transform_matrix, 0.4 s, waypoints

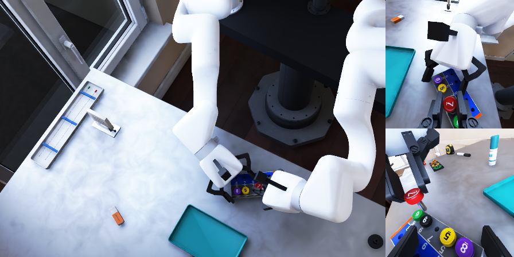R 727 188 42, 17 91 -38, 93 -27 -25, 89. L 707 244 118, 5 -75 -66, -98 -16 10, 21. Camera 999 417 1307, -25 -34 -91, -58 80 -14
right matrix: 0.329 0.930 0.166 0.727 0.314 -0.273 0.909 0.188 0.891 -0.247 -0.382 0.042; gripper: 0.089
left matrix: 0.177 -0.983 0.052 0.707 -0.647 -0.156 -0.746 0.244 0.741 0.098 -0.664 0.118; gripper: 0.021

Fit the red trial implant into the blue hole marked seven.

right matrix: 0.289 0.956 0.052 0.700 0.351 -0.157 0.923 0.167 0.891 -0.248 -0.381 0.042
left matrix: 0.180 -0.982 0.050 0.701 -0.628 -0.154 -0.763 0.239 0.757 0.106 -0.645 0.117; gripper: 0.000
